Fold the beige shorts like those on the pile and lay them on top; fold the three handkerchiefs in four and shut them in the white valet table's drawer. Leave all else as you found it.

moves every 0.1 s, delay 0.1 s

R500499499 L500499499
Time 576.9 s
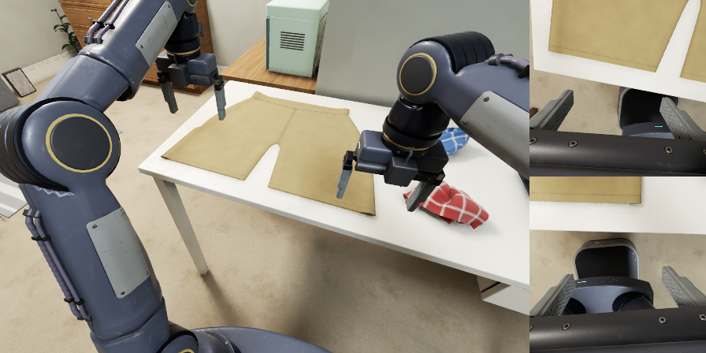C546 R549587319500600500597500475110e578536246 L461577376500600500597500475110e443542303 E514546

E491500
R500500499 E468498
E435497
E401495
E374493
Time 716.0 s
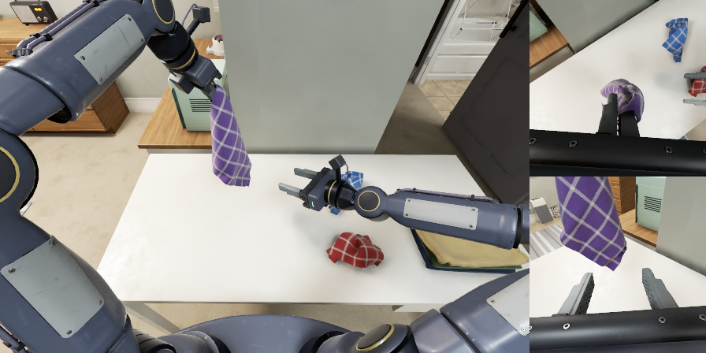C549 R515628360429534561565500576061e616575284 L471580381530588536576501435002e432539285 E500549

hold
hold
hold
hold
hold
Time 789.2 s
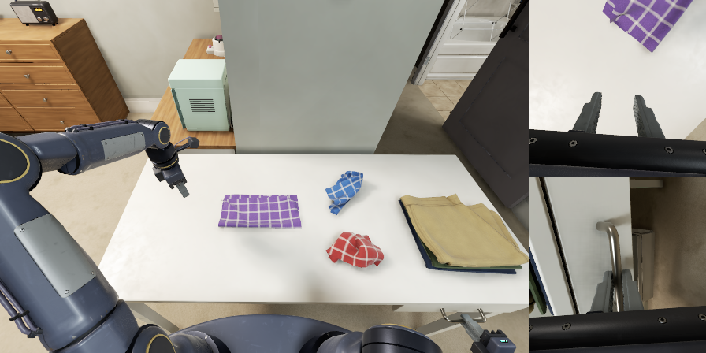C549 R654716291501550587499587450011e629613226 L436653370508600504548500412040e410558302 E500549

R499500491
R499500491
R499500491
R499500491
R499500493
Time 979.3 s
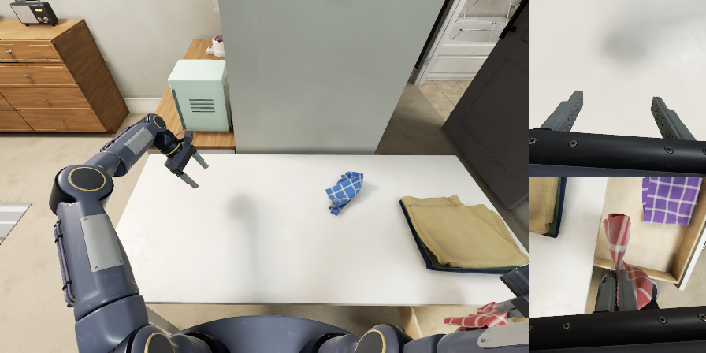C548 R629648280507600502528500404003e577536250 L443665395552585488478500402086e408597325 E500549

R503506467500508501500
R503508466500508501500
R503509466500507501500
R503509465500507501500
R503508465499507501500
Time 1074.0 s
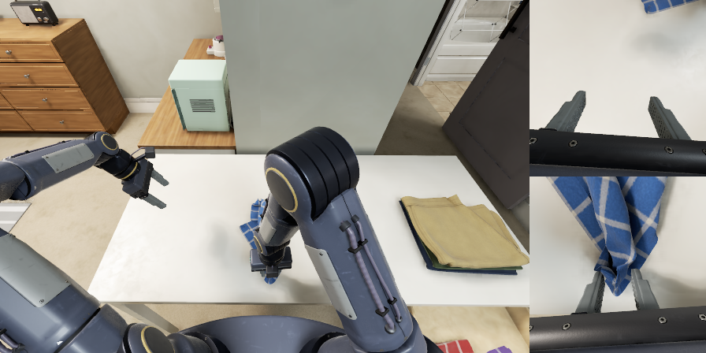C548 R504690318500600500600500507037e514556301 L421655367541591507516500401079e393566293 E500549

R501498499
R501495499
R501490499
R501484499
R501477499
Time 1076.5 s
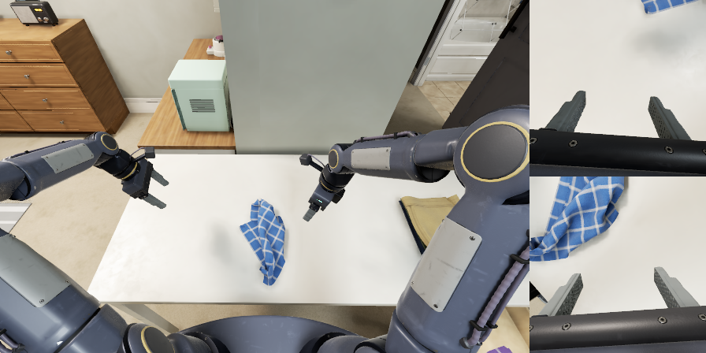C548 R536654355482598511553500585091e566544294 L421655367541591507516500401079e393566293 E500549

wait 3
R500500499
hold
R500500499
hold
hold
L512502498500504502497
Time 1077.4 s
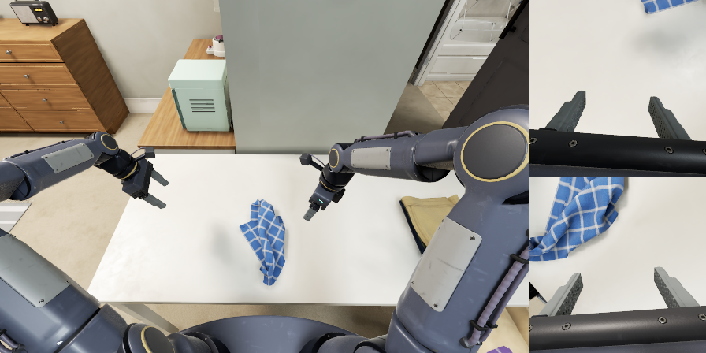C548 R537654355482598511552500585091e566544294 L421655367541591507516500401079e393566293 E500549

L524505498501509504494
L530506498501512505500
L528507497501512505491
L527507497501511505500
L527508497501511505496
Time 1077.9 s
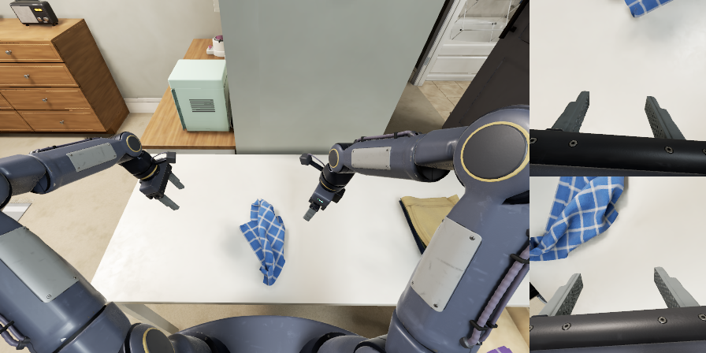C548 R537654355482598511552500585091e566544294 L432658366536593502501502400070e397565297 E500549

L526508496500511505500e509504514
L527509496500511505497
L526509496501511505500
L526510497501511505496
L525510497501511505500
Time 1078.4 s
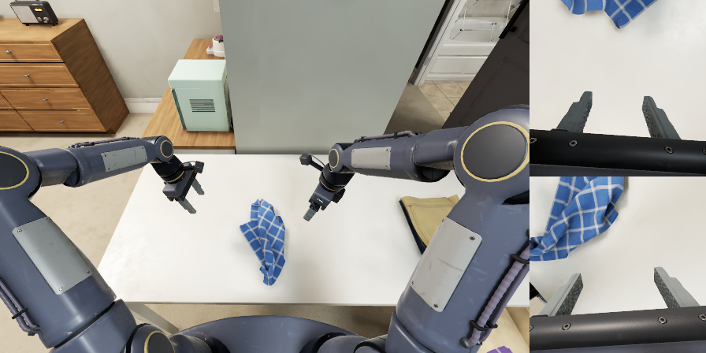C548 R537654355482598511552500585091e566544294 L447663365526596496478502402059e403566305 E500549

L525510496501511505497
L525511495500512505500
L524511496500512504496
L524511497502512504500
L525511496503513504497
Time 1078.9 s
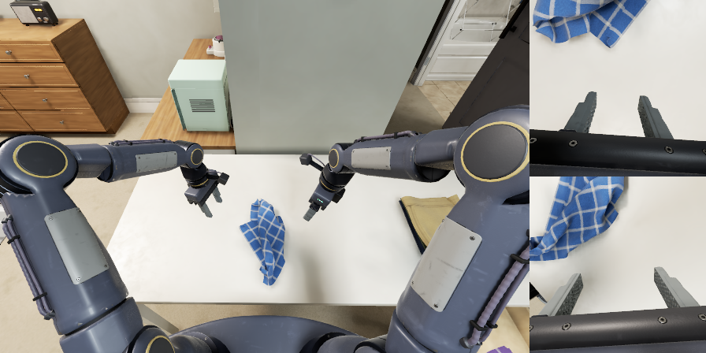C548 R536654355482598511552500585091e566544294 L458669363518598492460500408052e411569313 E500549

L527512495503515504500
L527512495502515503496
L527513494502515503500
L525514494503515503496
L524515494503516503500
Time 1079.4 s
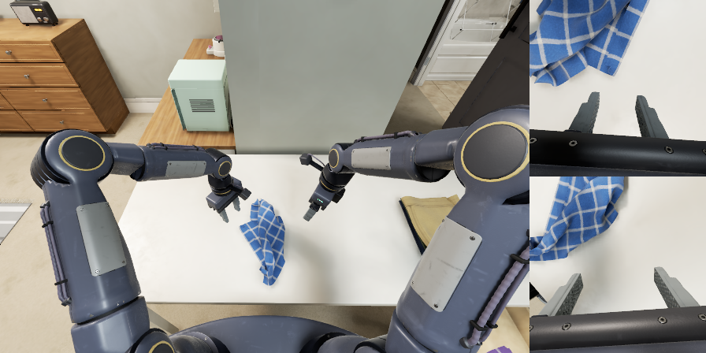C548 R536654355482598511552500585091e566544294 L474676361509599493435501424041e421572320 E500549

L521516495503516503497
L517518497503515503500
L513519497503514503500
L509522498504511503500
L506524499504509502500
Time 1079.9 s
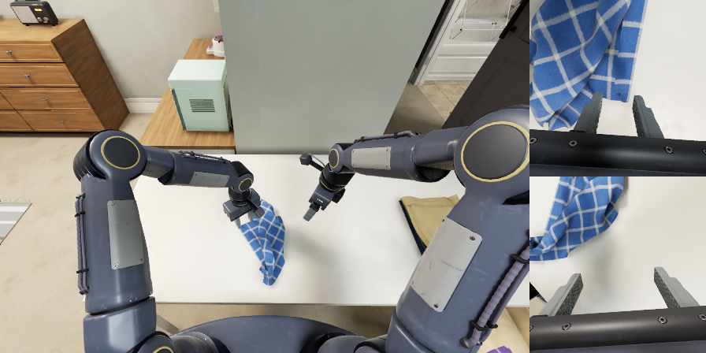C548 R536654355482598511552500585091e566544294 L483686359502600497417500445038e431577326 E500549

L503516499
hold
hold
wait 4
L499499500
hold
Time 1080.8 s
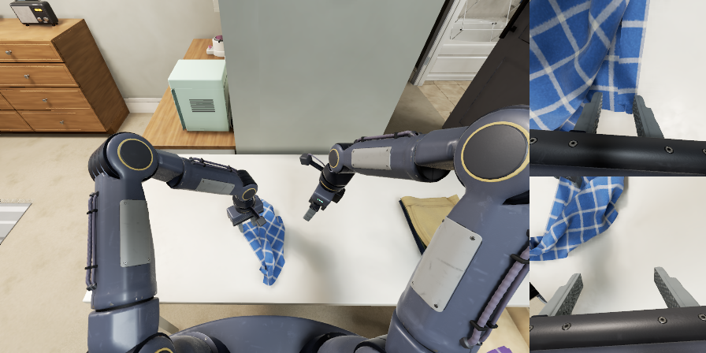C548 R536654355482598511552500585091e566544294 L484692359500600500414500449038e435580329 E500549

hold
hold
L500501499
L500503498
L499504498500501501500
L499504499
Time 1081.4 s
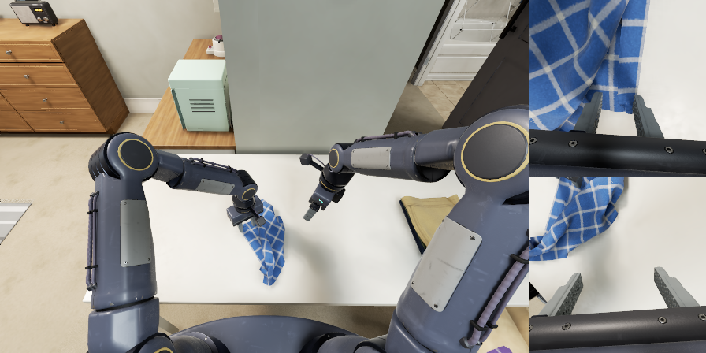C548 R536654355482598511552500585091e566544294 L484692359500600500414500449038e435580329 E500549

L500504499
L500504499
L500504499
L500499499
hold
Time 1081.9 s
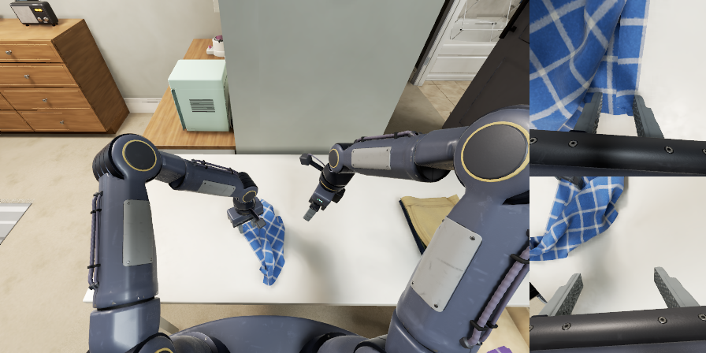C548 R536654355482598511552500585091e566544294 L484694359499600500413499450038e436582330 E500549

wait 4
L500500499
L500501499
L500502499
L500503499
hold
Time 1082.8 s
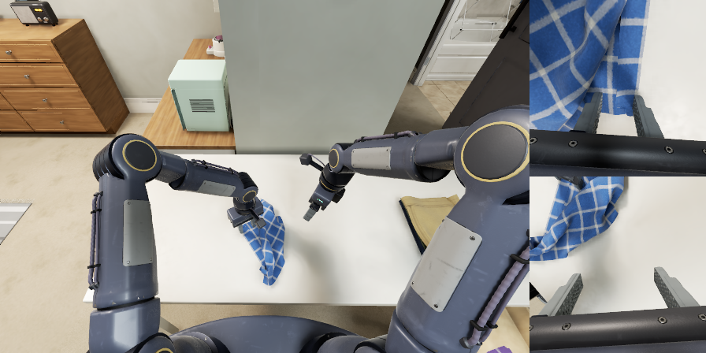C548 R536654355482598511552500585091e566544294 L484694359499600500413499450038e436582330 E500549

hold
L500502499500500499495
hold
L500502499500500500500
hold
L500502499500500500496
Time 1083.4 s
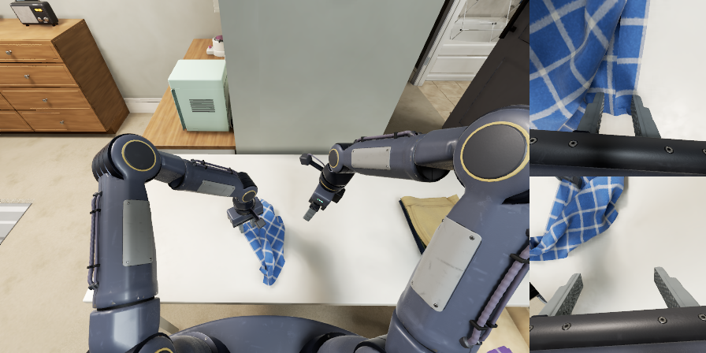C548 R536654355482598511552500585091e566544294 L484694359500600500413500450034e436582330 E500549

hold
L500503498500500500496
hold
L500502498500500500496
hold
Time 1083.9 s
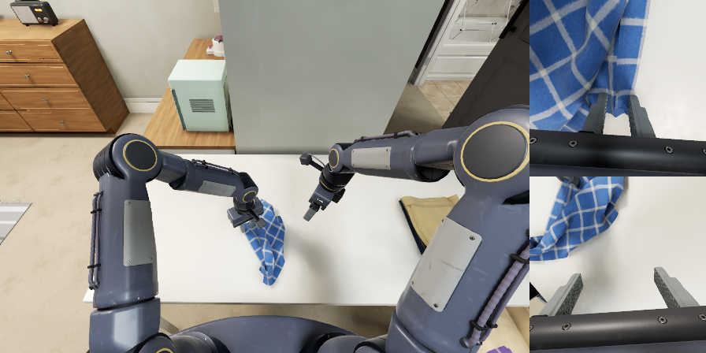C548 R536654355482598511552500585091e566544294 L484694359499600500413500450026e436581330 E500549

L500502499500500499496
hold
L499503499500500500495
hold
L500502499500500500493
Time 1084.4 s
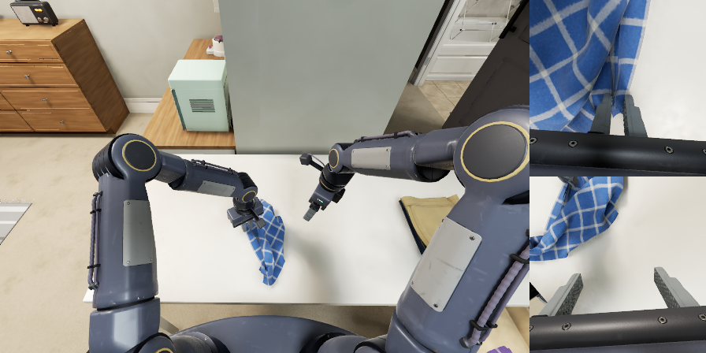C548 R536654355482598511552500585091e566544294 L484694359500600500413500450014e436581330 E500549

L500502499500500500493
hold
L499503498
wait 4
L499502498
hold
hold
L499503498
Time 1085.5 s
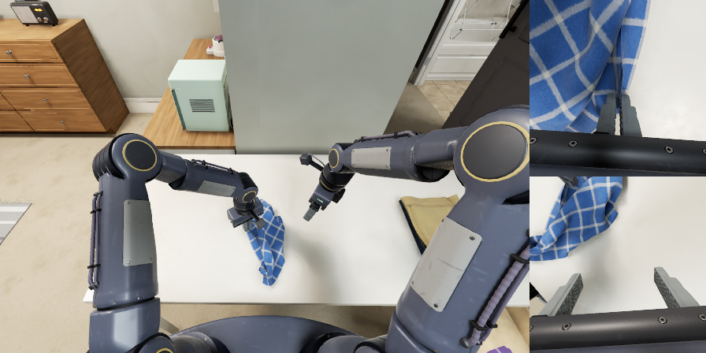C548 R536654355482598511552500585091e565544294 L484694359499600501413500450005e436581330 E500549

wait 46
R498502492500503499496 L497495499498498499500
R497504485499507499492 L495488500497497498500
R495504482499508499500 L494483502497497497495
R496504482499509498489 L493482503497497497500
R496505483499507498500 L493483503497497498500
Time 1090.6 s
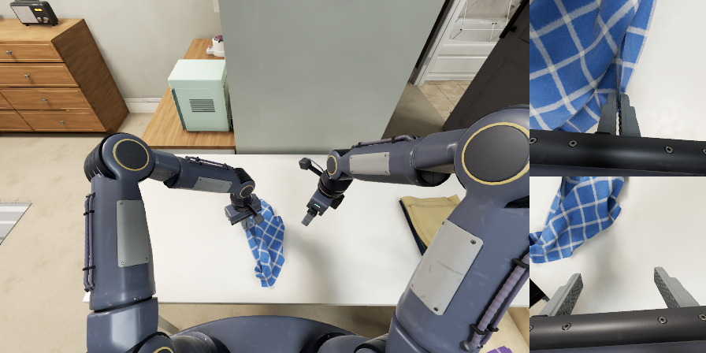C548 R535656351484598511558500581085e564542292 L483690360502600497415500447003e432580328 E500549

R496505484499506499500 L492485503497497499500
R495505484 L492486504498497499500
R495504485500501500497 L491487504498497499500
R495504484 L490487505499497499500
R495504485 L490487505499497499500
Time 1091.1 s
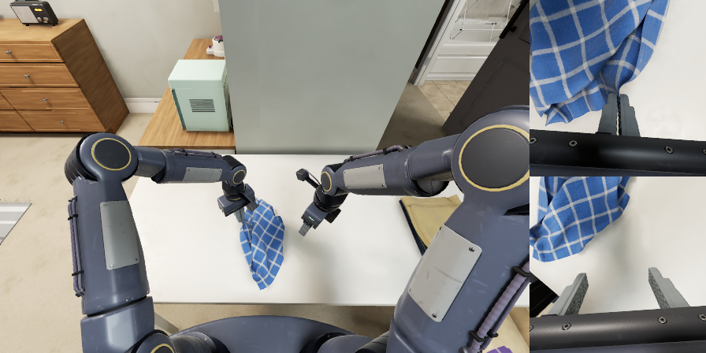C548 R533659342487598511565500576077e561541289 L478683362505600493418500443003e427578326 E500549

R496504485 L489487505499497499500
R496504486500500500497 L489487506499497499500
R496504486 L488488506499497499500
R495504487 L487490506498497499500
R495504486 L487490507499497499500
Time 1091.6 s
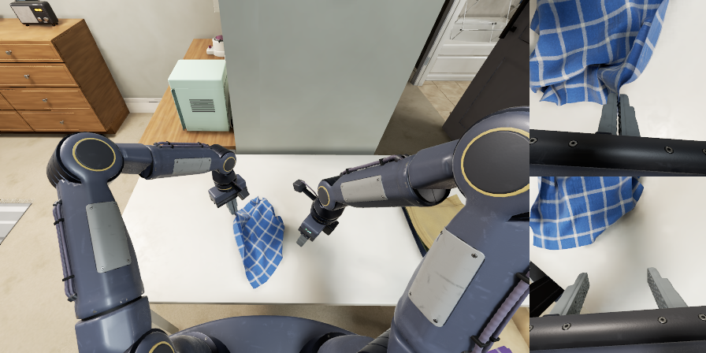C548 R531661336487598511565500576074e559539288 L473676365507599491421500439003e422576323 E500549

R495504486500500500497 L486489508499497499500
R495504487 L485490508499497499500
R496504489 L486492507499497500500
R497502493 L491495504499498500500
hold
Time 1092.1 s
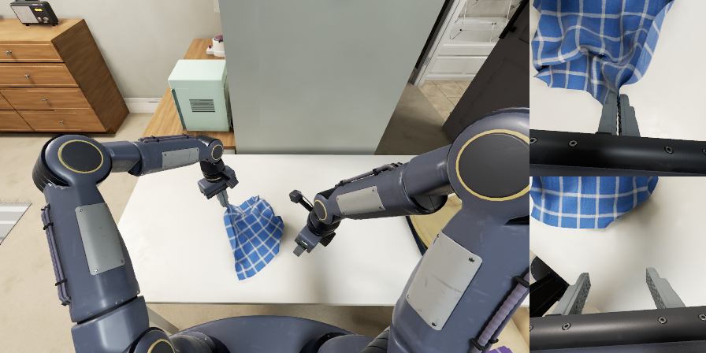C548 R528663330487598511565500576071e557539287 L466671370510599489424500435003e418575321 E500549

hold
R501500499
hold
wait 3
L501500499
hold
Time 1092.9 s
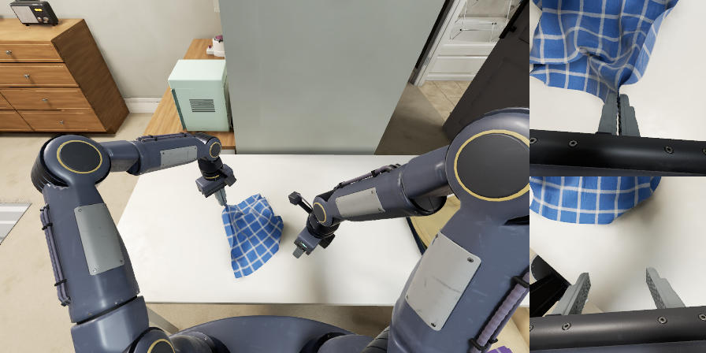C548 R528664328487598511565500576071e557539287 L464671370509599489425500434003e418575321 E500549

hold
L500499499
R493500498500502499496
R479501496499506499500
R469502495498508498492
R467504495498509498500
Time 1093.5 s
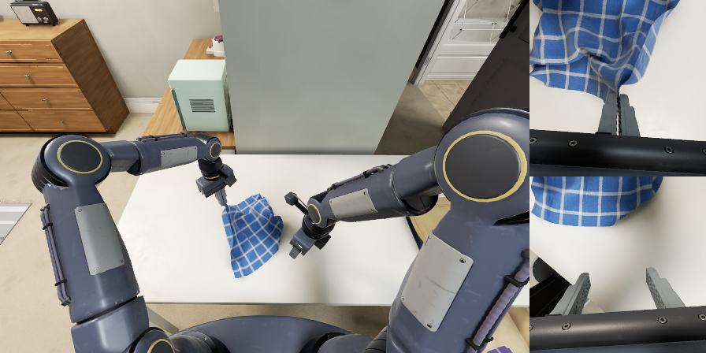C548 R525664328488599511567500574071e552539287 L464671370509599489425500434003e418575321 E500549

R468506495498509498497
R470507495498510498500
R471508495498509499496
R471509495498509499500
R472510495498509499497
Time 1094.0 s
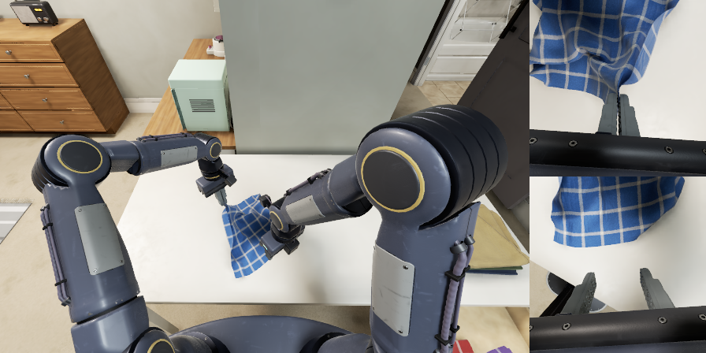C548 R507667326493599508580500560056e534541289 L465671370509599489425500434003e418575321 E500549

R473511495498510498500
R474512495498509498495
R475513495498509499500
R475515495498509499496
R475518495497509499500
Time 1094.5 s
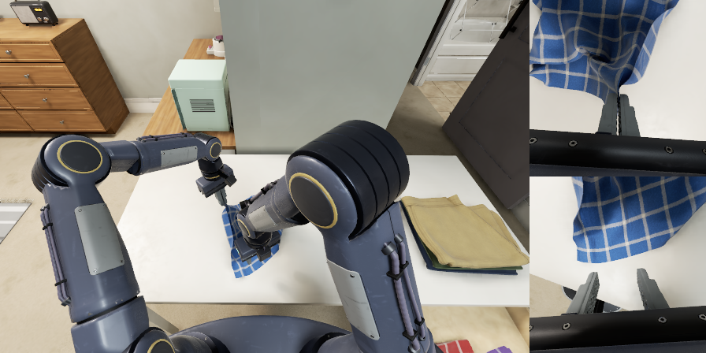C548 R493674324498600505589499546048e518547290 L465671370510599489425500434003e418575321 E500549

R476521496497508499495
R481523496498508500500
R487525497498507500500
R493528498
R497524499
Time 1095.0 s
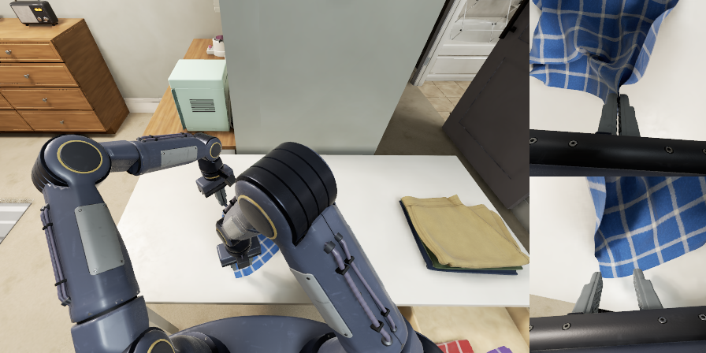C548 R482685322500600501595499532039e504557293 L465671370510599489425500434003e418575321 E500549

R500511499
R501502500
hold
hold
hold
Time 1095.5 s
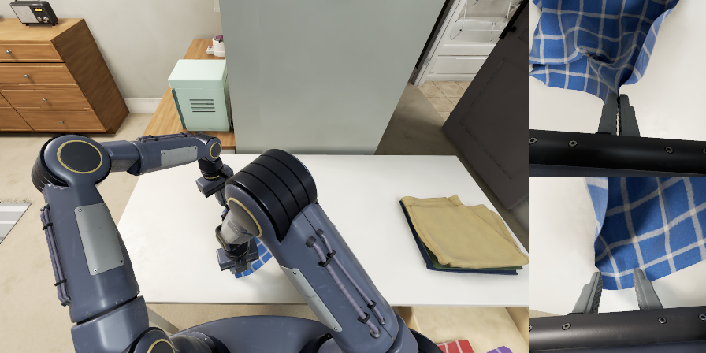C548 R481692322500600500595500531039e501562297 L465671370510599489425500434003e418575321 E500549

hold
R501498499
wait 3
R501501499
R502503499
R502505499
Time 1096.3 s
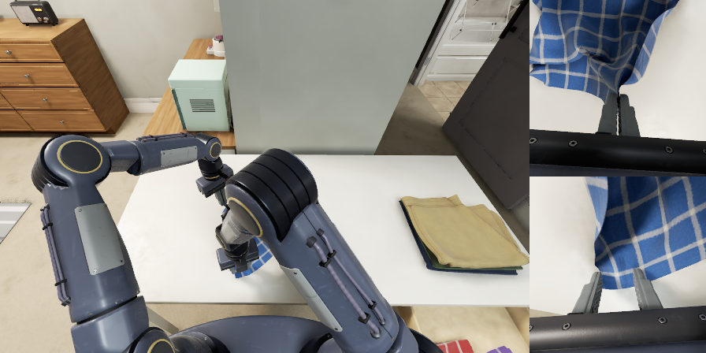C548 R481691322500600500595500531039e502562296 L465671370510599489425500434003e418575321 E500549

R502505499
R501504499
R501504499
R501504499
R501504499
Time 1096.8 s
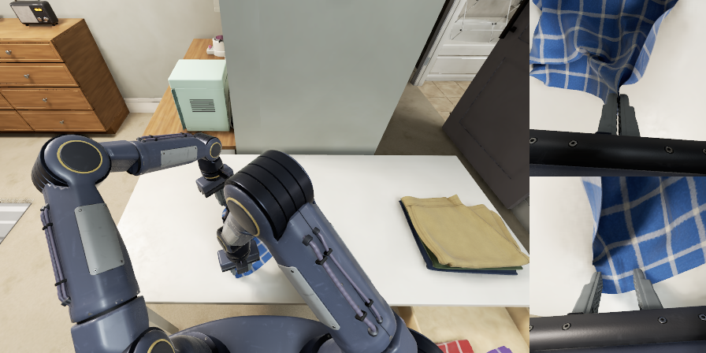C548 R481694322500600500595500531039e501564298 L465671370510599489425500434003e418575321 E500549

R501499499
hold
hold
hold
hold
hold
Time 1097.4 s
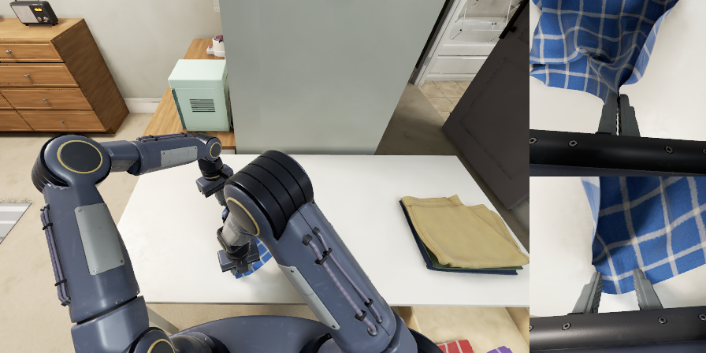C548 R481694322500600500595500531039e501564298 L465671370510599489425500434003e418575321 E500549

hold
R500501499
hold
R501502499
hold
hold
R501502499500500500495
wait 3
R501501499500500500496
hold
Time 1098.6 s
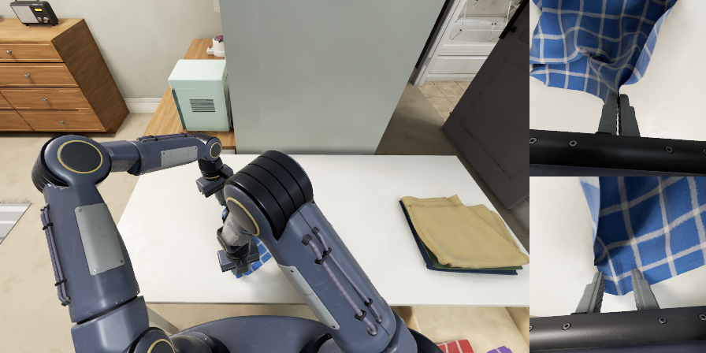C548 R481694322500600500595500531034e501564298 L465671370510599489425500434003e418576321 E500549

R501502499500500500496
hold
R501502499500500500496
hold
R501502499500501500495
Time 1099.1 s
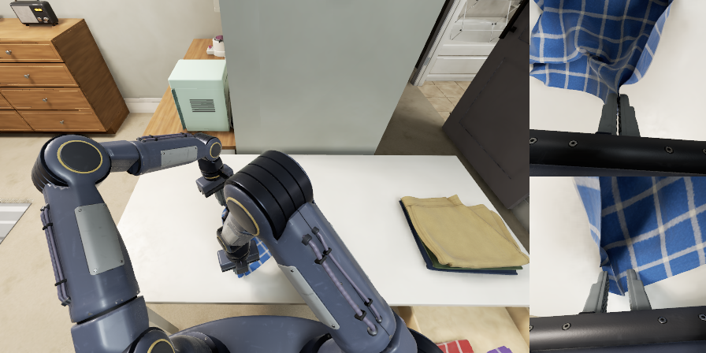C548 R481694322500600500595500531022e501564298 L465671370510599489425500434003e418575321 E500549

hold
R501501499500500500496
hold
R501502499500500500493
R502502499500500500493
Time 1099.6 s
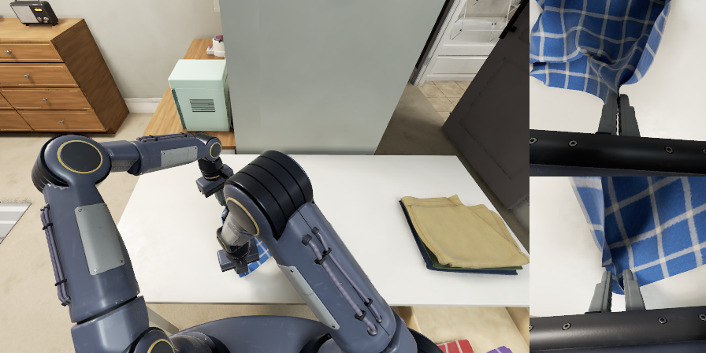C548 R481694322500600500595500531007e501564298 L465671370510599489425500434003e418575321 E500549

R502502499500500500495
hold
hold
hold
R501501499
hold
R501502499
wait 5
R505489502501497501500 L501493501
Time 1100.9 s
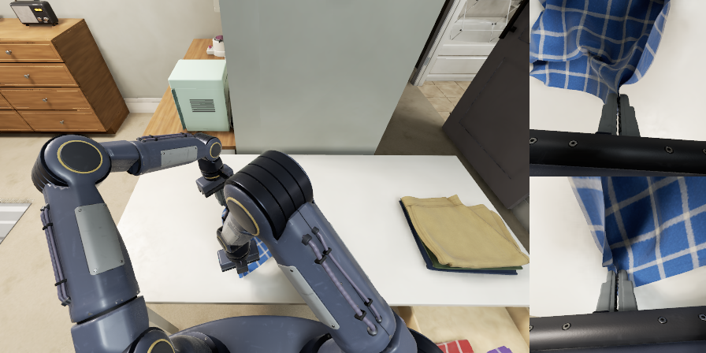C548 R481694322500600500595500531002e501564298 L465671370510599489425500434003e418575321 E500549

R509476506503494501500 L501486504
R511468508503493501500 L502482505501499500500
R511469508503493501500 L502483505
R511470510502492501500 L501485505500498501500
R513472510502491501500 L500486506500498501500
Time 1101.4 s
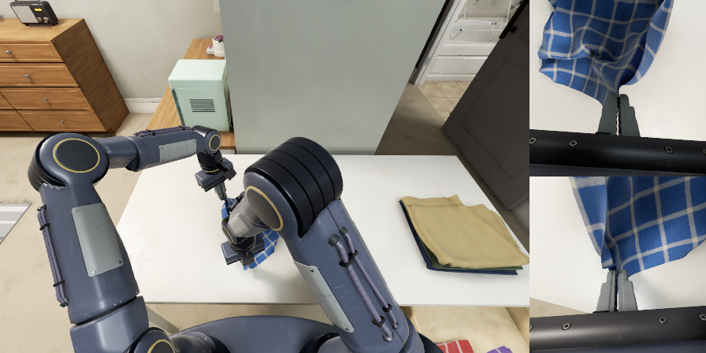C548 R485683326498600504592500540002e509555295 L465665373510599490425500433003e419573320 E500549

R514472511502491501500 L500486506500498500500
R515472512502491501500 L500486506500498500500
R515474512502491501500 L501487507500497500500
R516474514502491501500 L500488508500497500500
R517475514502491501500 L500488507500497500500
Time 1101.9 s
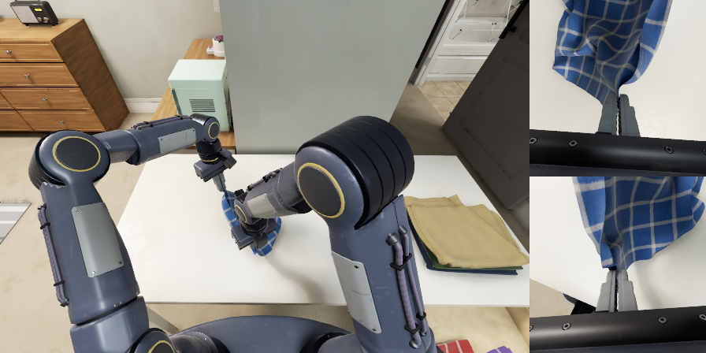C548 R491670331496600506585500553002e523546292 L465658376509599490428500431003e420572320 E500549

R517475515502490501500 L500488507501497500500
R518475516501490501500 L500488507501497500500
R518476517501490501500 L500488507500497500500
R516477517502491501500 L500487507500497500500
R515477517502491501500 L500486506500497500500
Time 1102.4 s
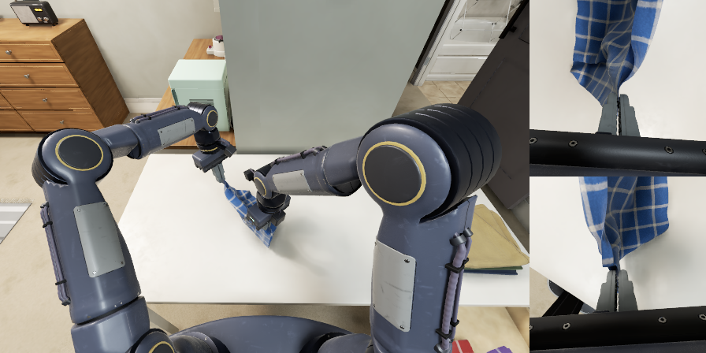C548 R500657340492599508574500567002e538541291 L464652380510599491432500427003e422571320 E500549

R515477518502490501500 L499485506500495500500
R514479518502490500500 L499485506501493500500
R514479520502490500500 L500483506502490500500
R514479522502489500500 L500481506502489499500
R513480522501489499500 L500481505501489499500
